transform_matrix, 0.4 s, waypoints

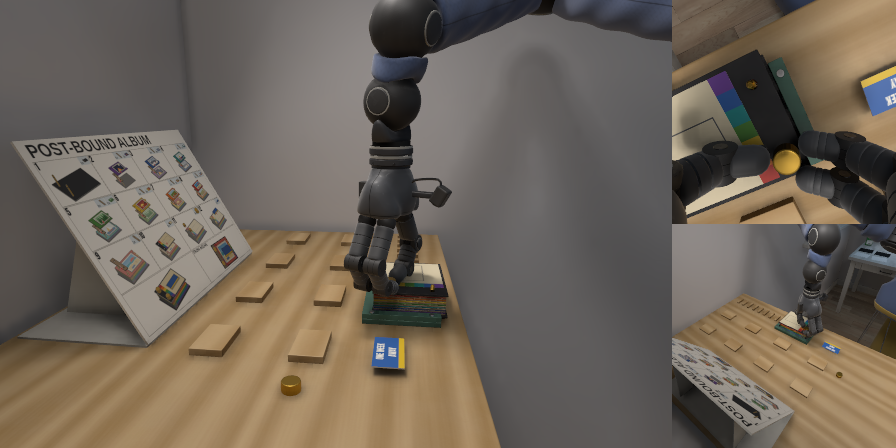R 584 -232 47, -1 0 -100, 13 99 0, 20, tips 0 -22 159, 15 20 160, -15 21 160. Base. Camera 347 365 295, 46 -85 -23, -88 -48 -1
matrix: -0.991 0.132 -0.006 0.584 0.132 0.991 0.004 -0.232 0.007 0.004 -1.000 0.047; gripper: 0.020; thumb: 0.000 -0.022 0.159; index: 0.015 0.020 0.160; middle: -0.015 0.021 0.160
base: 0.000 0.000 0.000

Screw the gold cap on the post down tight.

matrix: -0.803 -0.596 -0.002 0.586 -0.596 0.803 0.001 -0.231 0.001 0.002 -1.000 0.047; index: 0.015 0.021 0.161; middle: -0.015 0.021 0.161
